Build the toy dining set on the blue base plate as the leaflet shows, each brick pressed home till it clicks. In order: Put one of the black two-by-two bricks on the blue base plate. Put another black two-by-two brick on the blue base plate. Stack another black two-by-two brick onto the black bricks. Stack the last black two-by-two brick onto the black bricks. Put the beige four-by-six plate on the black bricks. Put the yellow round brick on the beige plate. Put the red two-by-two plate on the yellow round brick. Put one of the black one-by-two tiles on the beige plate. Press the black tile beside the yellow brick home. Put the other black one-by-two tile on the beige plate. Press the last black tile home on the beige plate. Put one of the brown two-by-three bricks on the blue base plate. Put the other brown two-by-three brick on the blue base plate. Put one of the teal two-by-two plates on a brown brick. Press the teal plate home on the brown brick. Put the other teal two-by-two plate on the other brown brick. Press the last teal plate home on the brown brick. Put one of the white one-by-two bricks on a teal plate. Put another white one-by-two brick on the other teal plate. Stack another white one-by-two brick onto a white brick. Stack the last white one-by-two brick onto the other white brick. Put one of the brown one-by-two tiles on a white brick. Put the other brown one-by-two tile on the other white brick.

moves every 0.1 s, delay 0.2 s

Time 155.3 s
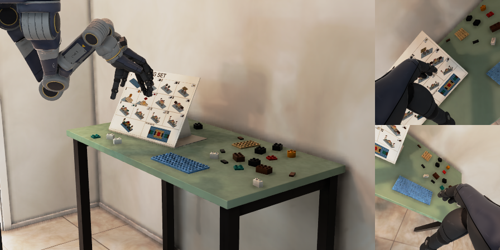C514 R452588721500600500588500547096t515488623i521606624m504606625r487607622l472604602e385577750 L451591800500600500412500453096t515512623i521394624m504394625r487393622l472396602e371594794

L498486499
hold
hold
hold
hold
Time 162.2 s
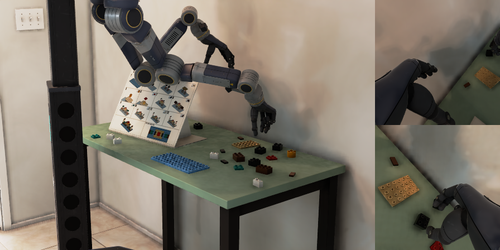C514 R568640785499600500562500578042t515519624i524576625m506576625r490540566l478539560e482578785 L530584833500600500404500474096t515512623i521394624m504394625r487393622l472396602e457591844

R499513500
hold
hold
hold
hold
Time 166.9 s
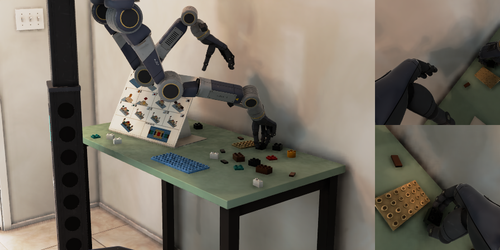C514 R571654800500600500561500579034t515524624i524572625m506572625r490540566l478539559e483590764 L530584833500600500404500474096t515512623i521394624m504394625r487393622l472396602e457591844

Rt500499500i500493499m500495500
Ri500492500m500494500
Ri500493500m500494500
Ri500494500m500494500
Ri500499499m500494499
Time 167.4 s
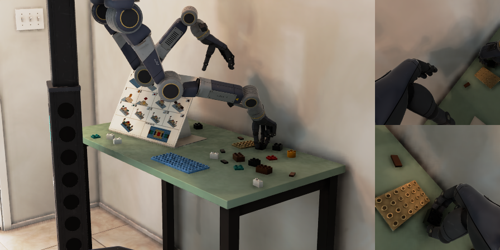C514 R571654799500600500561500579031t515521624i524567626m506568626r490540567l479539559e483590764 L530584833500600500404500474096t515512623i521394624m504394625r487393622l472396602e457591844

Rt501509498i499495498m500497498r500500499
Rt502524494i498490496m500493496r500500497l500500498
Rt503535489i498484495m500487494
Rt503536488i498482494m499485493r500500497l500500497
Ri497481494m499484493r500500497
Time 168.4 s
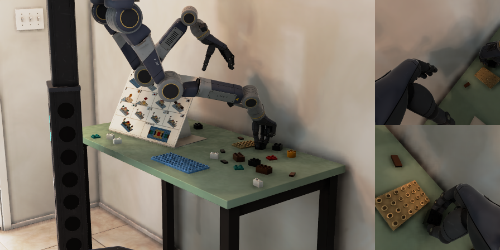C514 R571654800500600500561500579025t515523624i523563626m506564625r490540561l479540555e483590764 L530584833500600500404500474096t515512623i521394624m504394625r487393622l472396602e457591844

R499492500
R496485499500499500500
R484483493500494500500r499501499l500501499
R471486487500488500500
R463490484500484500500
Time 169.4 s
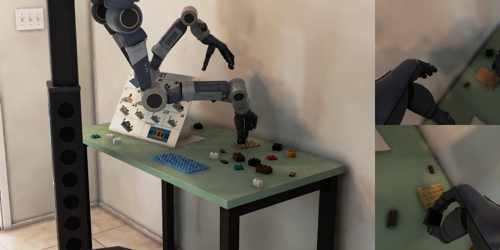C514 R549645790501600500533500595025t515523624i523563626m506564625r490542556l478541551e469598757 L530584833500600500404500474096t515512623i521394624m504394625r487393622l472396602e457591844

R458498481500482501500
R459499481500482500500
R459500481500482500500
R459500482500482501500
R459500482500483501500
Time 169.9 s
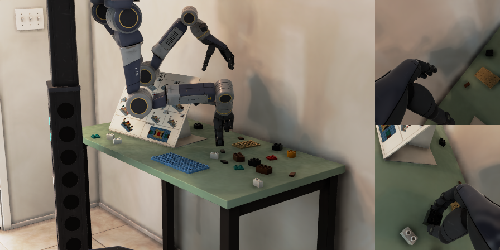C514 R527644780502600500499500600025t515523624i523563626m506564625r490542556l478541551e456601750 L530584833500600500404500474096t515512623i521394624m504394625r487393622l472396602e457591844

R459501482500483501500
R459502482500482501500
R460502482500482500500
R460502482500483500500
R461503482499483501500
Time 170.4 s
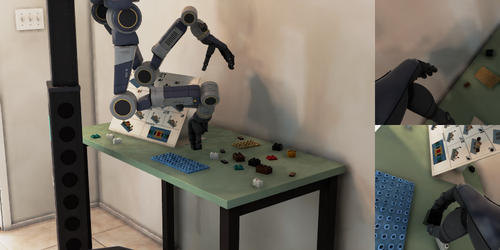C514 R504645770501600501466500594025t515523624i523563626m506564625r490542556l478541551e443602745 L530584833500600500404500474096t515512623i521394624m504394625r487393622l472396602e457591844

R465505484499485501500
R471507487500488500500
R482509492500493500500
R493510497
R498507500500499501500
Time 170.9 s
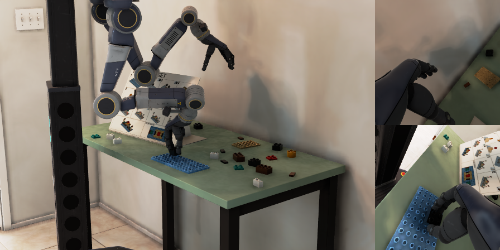C514 R486648761501600501441500581025t515523624i523563626m506564625r490542556l478541551e430601740 L530584833500600500404500474096t515512623i521394624m504394625r487393622l472396602e457591844

hold
hold
hold
R500501500498500501500
R501502500497500503500
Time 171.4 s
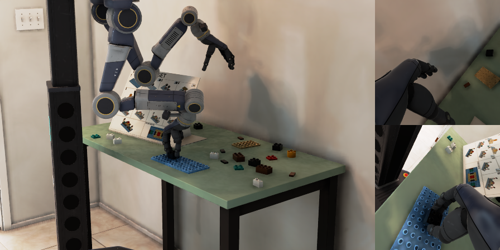C514 R485650761500600501440500580025t515523624i523563626m506564625r490542556l478541551e429600740 L530584833500600500404500474096t515512623i521394624m504394625r487393622l472396602e457591844

R501502500
R500502500
R499504500
R498506500
R499507500
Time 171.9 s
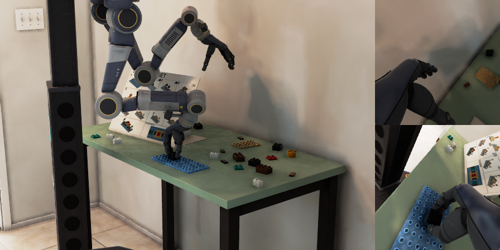C514 R486652761497600498440500580025t515523624i523563626m506564625r490542556l478541551e431601740 L530584833500600500404500474096t515512623i521394624m504394625r487393622l472396602e457591844

R499508500
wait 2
R499502500
R499500500
R499500500
hold
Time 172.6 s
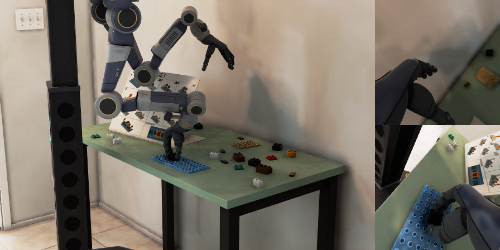C514 R486653761498600498440500580025t515523624i523563626m506563625r490542556l478541551e431601741 L530584833500600500404500474096t515512623i521394624m504394625r487393622l472396602e457591844

hold
Rt501519495i500491497m499492497
Rt500501500i500500501m500499500
Rt500499500i500501500m500501500
Rt500498500i499503500m500503500
R499500500t500497499i499503499m500504499
Rt500494500i500511500m500509500r500499502l500499501
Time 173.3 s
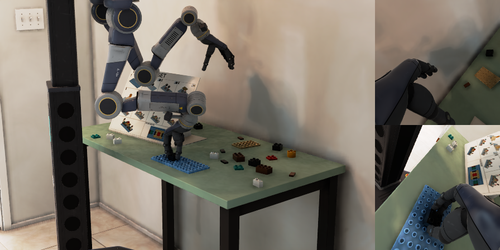C514 R485653761498600498440500580030t515520624i523564626m506565625r490542556l478541551e431601740 L530583833500600500404500474096t515512623i521394624m504394625r487393622l472396602e457591844

Rt500496500i501509500r500497503l501497503
Rt501500501r500499506l501498505
Rt501503500r500499504
Rr500500503
R499495500r500500502l500501503 L499496500
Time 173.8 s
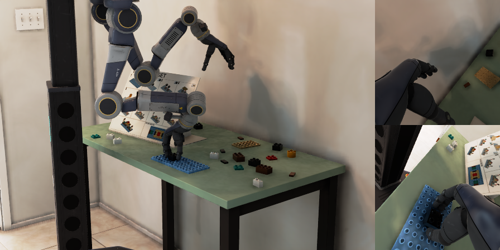C514 R485653761498600498440500580044t515516624i523575626m506574625r490540560l479539554e431601740 L530584833500600500404500474096t515512623i521394624m504394625r487393622l472396602e457591844

R499487500t500501500r500500502 L499491500
R501477500500503500500r500500502l500500502 L499485500
R506467501500509500500r500500502l500500501 L498478500
R510466501500513500500r500500502 L498476500
R513474501500516500500l501500501 L498479500
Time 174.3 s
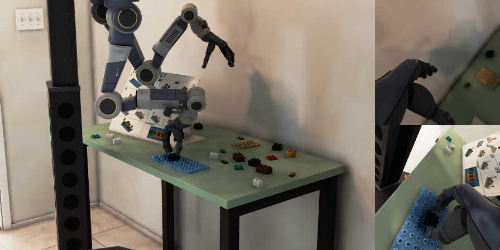C514 R486647761498600498441500581041t515519624i523575626m506574625r490540564l478540558e431601741 L530580833500600500404500474096t515512623i521394624m504394625r487393622l472396602e460589844

R514482501500518500500 L498486500
R515486502500519499500 L498493500
R515488502500519499500
R514490501500518500500
R514492501500518500500
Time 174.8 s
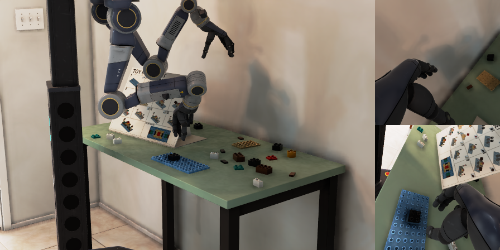C514 R493634761498600499469500595041t515519624i523575626m506574625r490540566l479539559e434601743 L530571833500600500404500474096t515512623i521394624m504394625r487393622l472396602e466584843

R515493502500518499500
R514493502500518499500
R514494502500519499500
R514495501500519499500
R514496501500518499500
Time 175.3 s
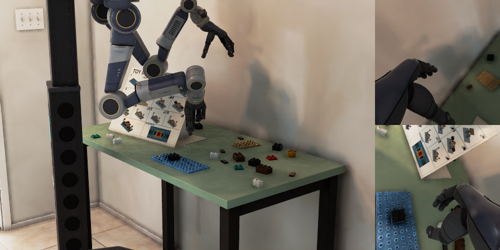C514 R502629762498600500505500600041t515519624i523575626m506574625r490540566l479539559e435602743 L530571833500600500404500474096t515512623i521394624m504394625r487393622l472396602e466584843

R514497502500518499500
R514497502500518499500
R514497501499518499500
R514497502499518499500
R514498502500519499500e498500494
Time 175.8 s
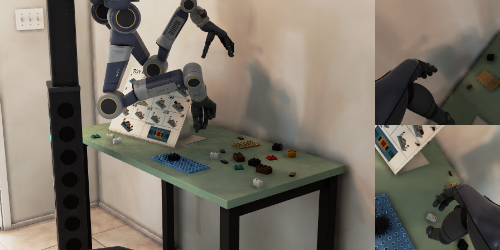C514 R512627763499600500543500590041t515519624i523575626m506574625r490540566l479539559e433601743 L530571833500600500404500474096t515512623i521394624m504394625r487393622l472396602e466584843

R514499501500519499500
R514500502500518499500
R513500502500517500500
R511501501500515500500
R509502501500511499500
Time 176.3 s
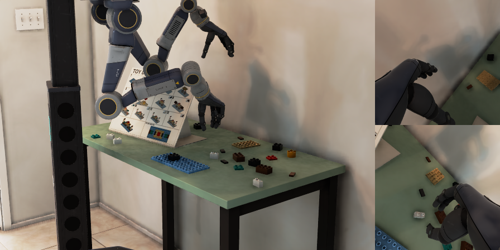C514 R519627764500600500570500572041t515519624i523575626m506574625r490540566l479539559e432601741 L530571833500600500404500474096t515512623i521394624m504394625r487393622l472396602e467585843

R505502501499507499500
hold
hold
hold
hold
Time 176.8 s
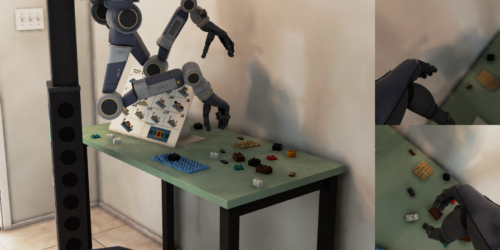C514 R524627764500600499582500558041t515519624i523575626m506574625r490540566l479539559e432601740 L530571833500600500404500474096t515512623i521394624m504394625r487393622l472396602e467585843

hold
B498498505
B495494513
B491489523
B487484532
B484480541
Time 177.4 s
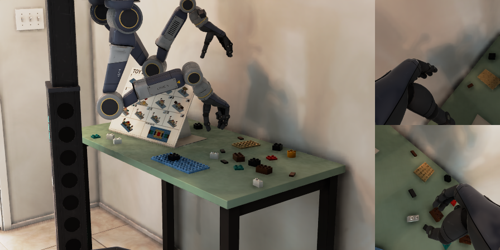C514 R524628765500600499580501560041t515519624i523575626m506574625r490540566l479539559e432601739 L528571835500600500404500471096t515512623i521394624m504394625r487393622l472396602e465585843

B481476548
B479472555
B477469562
B475467567
B474465571
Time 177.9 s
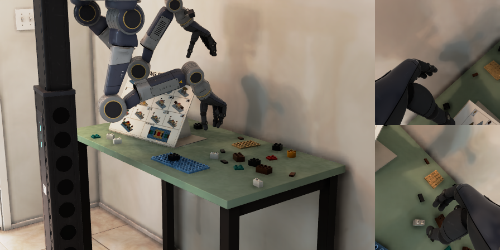C514 R520627770500600499567500574041t515519624i523575626m506574625r490540566l479539559e435601729 L512571839501600500411500454096t515512623i521394624m504394625r487393622l472396602e450585837

B473463575
B472461578
B471461578
B471461578
B471462577
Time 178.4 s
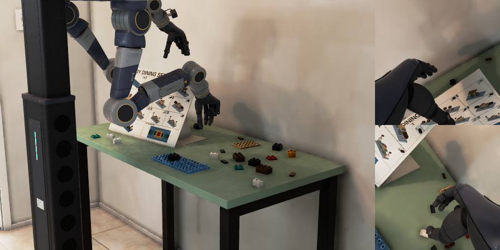C514 R514627777501600499543500590041t515519624i523575626m506574625r490540566l479539559e444601714 L486571841501600500428500431096t515512623i521394624m504394625r487393622l472396602e428585822

B472463575
B474465571
B476467567
L500500500 B477469561
B479473555
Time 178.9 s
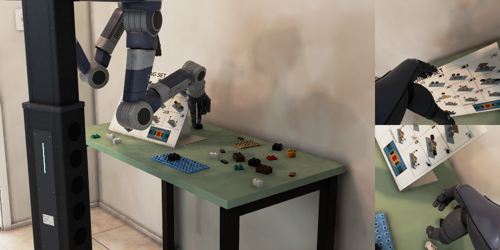C514 R506627782501600500516500599041t515519624i523575626m506574625r490540566l479539559e457601701 L460571835501600500451500413096t515512623i521394624m504394625r487393622l472396602e410585799

B482477548
B485481540
B488485531
B491489522
B495494513
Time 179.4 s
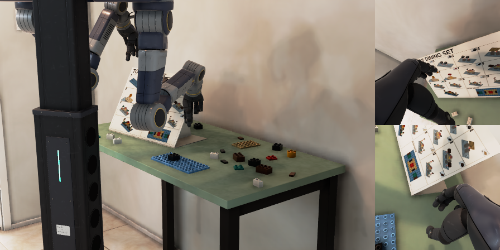C514 R500627784501600500497500600041t515519624i523575626m506574625r490540566l479539559e468601695 L446571827500600500468500405096t515512623i521394624m504394625r487393622l472396602e402585782

hold
hold
L498500500
R499502499e500503500 L499503499e500503500
R500510498e500511501 L500509498e500510500
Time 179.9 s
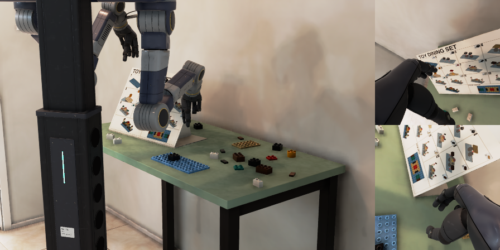C514 R499628785501600500494500600041t515519624i523575626m506574625r490540566l479539559e470601694 L443571826500600500472500404096t515512623i521394624m504394625r487393622l472396602e401585778

R500518498e500518501 L500517498e500518500
R500523499e500521500 L499523499e499522499
R499524500e500521500 L499525499e498523498
R499523500e500520500 L499523499e499522498
R499518499e501520501 L499518499e501519501
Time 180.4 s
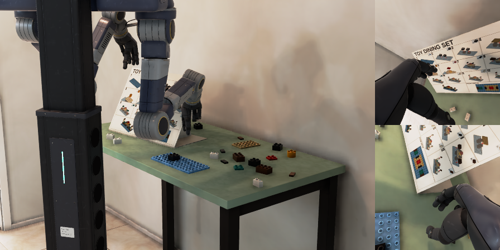C514 R499637784501600500494500600041t515519624i523575626m506574625r490540566l479539559e470608693 L443580826500600500472500404096t515512623i521394624m504394625r487393622l472396602e401592777

R499510499e501519503 L499510499e503514504
hold
hold
hold
hold
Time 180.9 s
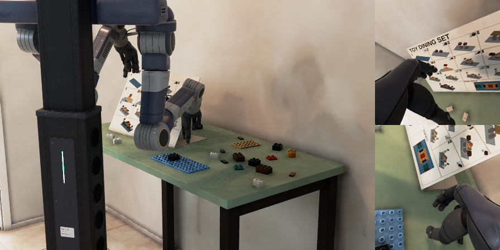C514 R499643784501600500494500600041t515519624i523575626m506574625r490540566l479539559e470617694 L443587826500600500472500404096t515512623i521394624m504394625r487393622l472396602e401601778

hold
R506498495500503500500t500499500m500501500
R515496490500506500500
R525495483500510500500
R534496478500513500500
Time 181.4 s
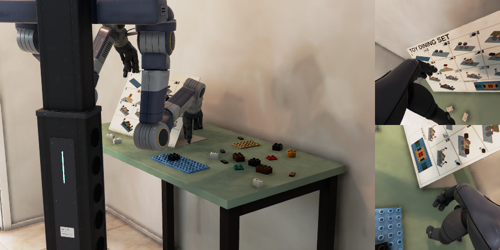C514 R501643783501600500497500600041t515519624i523575626m506575625r490540566l479539559e470617694 L443587826500600500472500404096t515512623i521394624m504394625r487393622l472396602e401600778

R540498474500516500500
R543499472500517500500
R544500472500517500500
R544501472500517500500
R544502472500518500500
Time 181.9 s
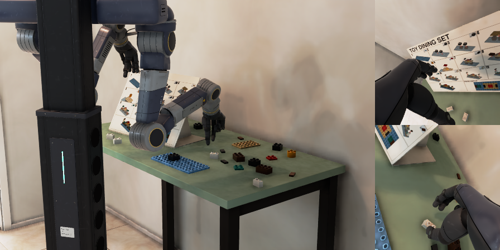C514 R522641770500600500524500597042t515518624i523575626m506575625r490540566l479539559e467617693 L443587826500600500472500404096t515512623i521394624m504394625r487393622l472396602e401600778

R544502472500518499500
R543504472500517499500
R542506473500516500500
R537507476500515500500
R530509480499513499500
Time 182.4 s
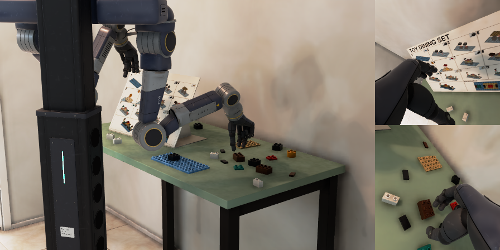C514 R546643754500600500555500583042t515518624i523575626m506575625r490540566l479539559e467618701 L443587826500600500472500404096t515512623i521394624m504394625r487393622l472396602e401600778

R519511487499508499500
R508510494500503499500
R501505498500501499500
R499501499
hold
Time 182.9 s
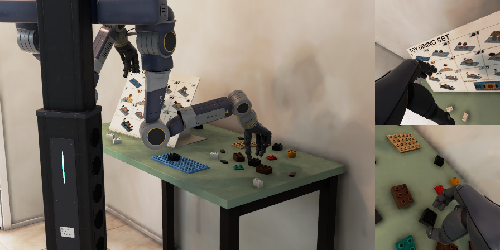C514 R558649747500600500568500573042t515518624i523575626m506575625r490540566l479539559e471618709 L443587826500600500472500404096t515512623i521394624m504394625r487393622l472396602e401600778

hold
hold
hold
R498499501
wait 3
R500503500500501500500
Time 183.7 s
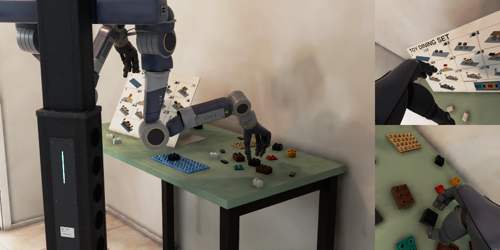C514 R558649747500600500568500573042t515518624i523575626m506575625r490540566l479539559e471618708 L443587826500600500472500404096t515512623i521394624m504394625r487393622l472396602e401600778

R501507501
R501509501
R500509500i500498499
R499507500t500506499i500495499m500497499
R499504500t500502500i500499500m500498500
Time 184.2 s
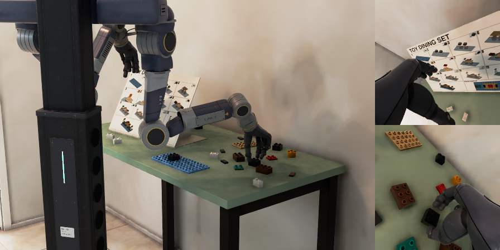C514 R559652748500600500569500573042t515518624i523575626m506575625r490540566l479539559e471618708 L443587826500600500472500404096t515512623i521394624m504394625r487393622l472396602e401600778

Rt500508499i500496500m500496499r500500499l500500499
Rt500499500i500501500m500500501r500500501l500499500
R499499499t500501500i500496500m500497500
Rt500502501i500496500m500496501r500500501l500500501
Rt500503501m500495500
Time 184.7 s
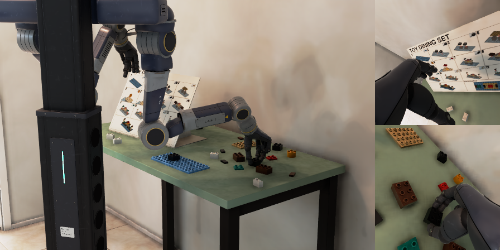C514 R559654748500600500569500573032t515524624i523571625m506572625r490540566l479539559e470618707 L443587826500600500472500404096t515512623i521394624m504394625r487393622l472396602e401600778

Rt500503500i500495500m500495500
Rt500501500i500499500m500499500
Rt501514497i499494499m500494498r500501498l500500499
Rt502527491i499489496m500489495r500500497l501500497
Rt504536486i498483494m499484493r500500497
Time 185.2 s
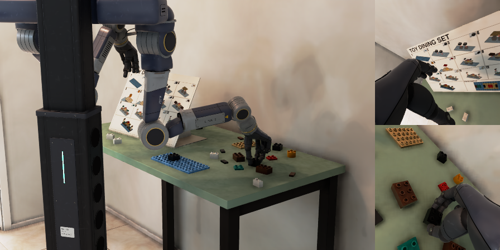C514 R559654748500600500569500573029t515523625i524567626m506568626r490540566l479539560e470618707 L443587826500600500472500404096t515512623i521394624m504394625r487393622l472396602e401600778

Rt503534487m499484493r500500497l501500497
Ri498482494m499483493r500500497l501500497
Rr500500497
Rr500500497l500500498
hold
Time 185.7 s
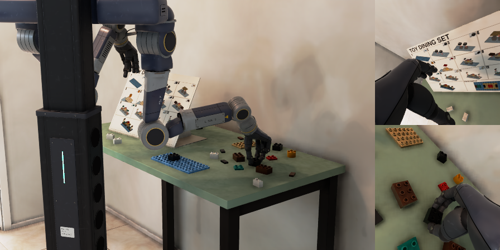C514 R559654748500600500569500573026t515527624i524567625m506567625r490540562l479539555e470618707 L443587826500600500472500404096t515512623i521394624m504394625r487393622l472396602e401600778

R499498499t504534486r500501497l500500498
R499492499
R497485501500501500500
R488482509i497482494r499501498l500501499
R476482517500502500500
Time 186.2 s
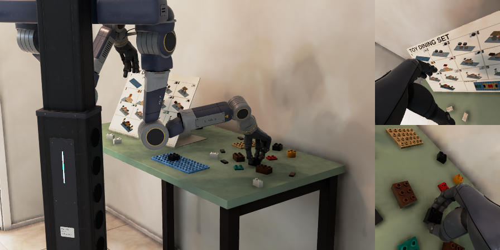C514 R559653747500600500569500573026t515527624i524567625m506567625r491541558l479539553e470618707 L443587826500600500472500404096t515512623i521394624m504394625r487393622l472396602e401600778

R465486520500503500500
R458490520500503500500r500502499l500501499
R455494516500503500500
R453496511501503500500
R452498505501504500500
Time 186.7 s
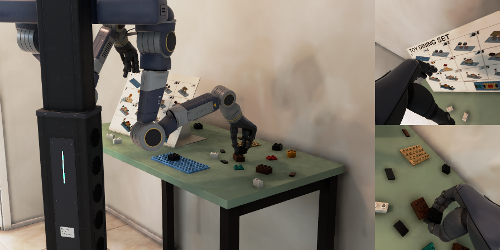C514 R544645756500600499572500570025t515527624i523567625m506567625r490542556l478541552e466617696 L443587826500600500472500404096t515512623i521394624m504394625r487393622l472396602e401600778

R452499500500504501500
R452500494500504501500
R453501488500504500500
R455503483500503501500
R458505479500503501500
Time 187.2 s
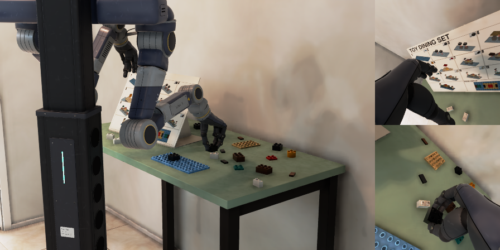C514 R518644759500600500576500564025t515527624i523567625m506567625r490543556l478541551e461609674 L443587826500600500472500404096t515512623i521394624m504394625r487393622l472396602e401600778

R466507478500503500500
R475509481500502500500
R485511488500501501500
R494512495
R499507499
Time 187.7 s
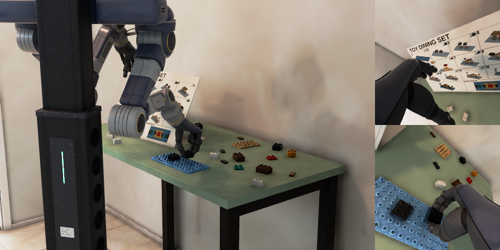C514 R497648748500600500580500560025t515527624i523567625m506567625r490543556l478541551e453594656 L443587826500600500472500404096t515512623i521394624m504394625r487393622l472396602e401600778

hold
hold
hold
R500500499
hold
R500501499501499500500
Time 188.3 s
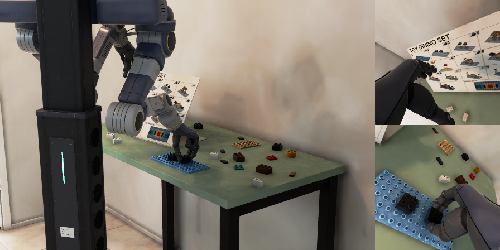C514 R496651747499600500580501560025t515527624i523567625m506567625r490543556l478541551e453594656 L443587826500600500472500404096t515512623i521394624m504394625r487393622l472396602e401600778

R500501500
R500502499
R500503499501500499500
R499504499
R499506499500500500500
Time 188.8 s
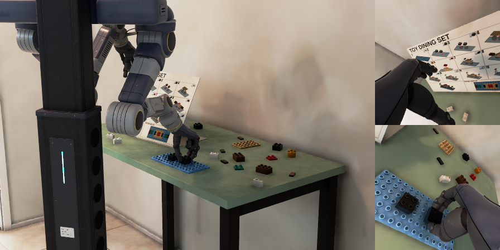C514 R496652747500600501579500561025t515527624i523567625m506567625r490543556l478541551e453593655 L443587826500600500472500404096t515512623i521394624m504394625r487393622l472396602e401600778

R499508499
R499508499
R499506499
hold
R499503499
R499500499
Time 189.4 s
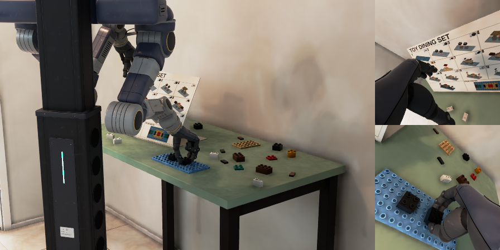C514 R496653748500600502579499561025t515527624i523567625m506567625r490543556l478541551e453593655 L443587826501600500472500404096t515512623i521394624m504394625r487393622l472396602e401600778

R499500499
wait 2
Rt503526491i499486496m499487495
Rt501509498i500495499m500495499
Rt500499500i500501500m500501500
Rt500498500i499502500m500502500
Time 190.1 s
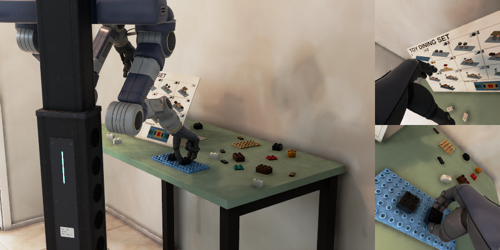C514 R496653748500600501579499561026t515527624i524567625m506568625r490543556l478541551e453593655 L443587826500600500472500404096t515512623i521394624m504394625r487393622l472396602e401600778

Rt500497500i499503500m500503500
Rt500497500i500504500m500504500
Rt500494500i500506500m500506500r500498504l500500503
Ri501504500m500503500r500499504l500499503
Rt500497500r500498507l501498506
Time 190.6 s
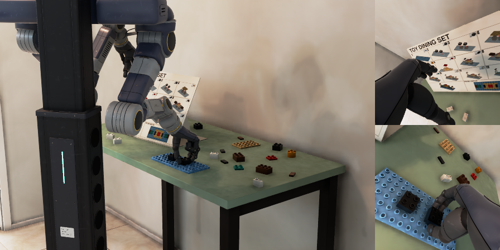C514 R496653748500600501579500561037t515521624i523573625m506573625r490542557l478541552e453593655 L443587826500600500472500404096t515512623i521394624m504394625r487393622l472396602e401600778

hold
R500498499i500501500m500501500r500500503l500500503
R500491499r500500502l500500502
R502483501500501500500r500500502
R515482508501506501500
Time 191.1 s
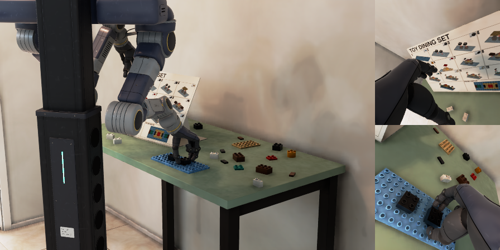C514 R496652747500600501579499561042t515518624i524575625m506575625r490541563l478539558e453593655 L443587826500600500472500404096t515512623i521394624m504394625r487393622l472396602e401600778

R530484515502511501500r500500502l501500501
R539488520502514501500
R544493523502516501500
R547496524503517501500
R547496523503517501500
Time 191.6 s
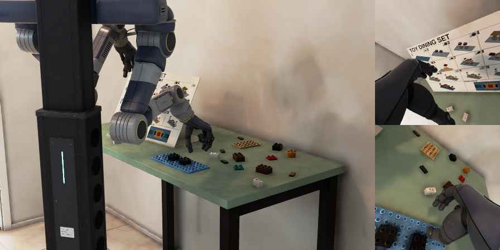C514 R511644755499600504589499546042t515518624i524576625m506575625r490541566l479539559e455603667 L443587826500600500472500404096t515512623i521394624m504394625r487393622l472396602e401600778

R546497523503517501500
R546498523503518500500
R546498524503518500500
R545499524503517500500
R545499524503517499500
